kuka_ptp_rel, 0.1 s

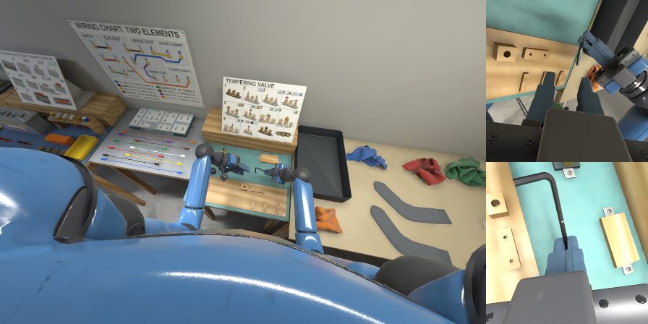R joints -7 -2 98 34 -70 -86, 498 -47 100, 35 57 -74, 93 -14 34, 4. L joints 3 -2 110 46 -97 20, 446 73 178, 12 -71 -70, 16 -68 72, 30. Torso joints 758. Base. Head 11 60. Camera 95 12 882, 49 9 -87, 19 -98 0

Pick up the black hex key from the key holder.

R: PTP_REL {A1 -0.58, A2 -1.62, A3 0.67, A4 2.76, A5 1.46, A6 -0.93}
R: GRIP(0.4)
